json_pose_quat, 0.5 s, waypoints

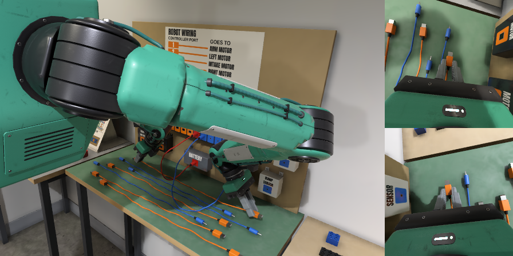R 575 -300 836, 6 -57 -82, -100 -3 -4, 15. L 578 237 835, -3 58 -82, 100 5 1, 15. Base. Camera -146 -589 1385, 75 57 -35, 62 -79 5
{"right": {"position": [0.575, -0.300, 0.836], "rotation": [0.193, 0.681, -0.668, 0.230], "gripper": 0.015}, "left": {"position": [0.578, 0.237, 0.835], "rotation": [0.218, -0.656, -0.691, -0.211], "gripper": 0.015}, "base": [0.000, 0.000, 0.000]}

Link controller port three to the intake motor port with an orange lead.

{"right": {"position": [0.454, -0.270, 0.887], "rotation": [0.156, 0.805, -0.511, 0.259], "gripper": 0.000}, "left": {"position": [0.455, 0.224, 0.878], "rotation": [0.167, -0.790, -0.532, -0.256], "gripper": 0.000}}
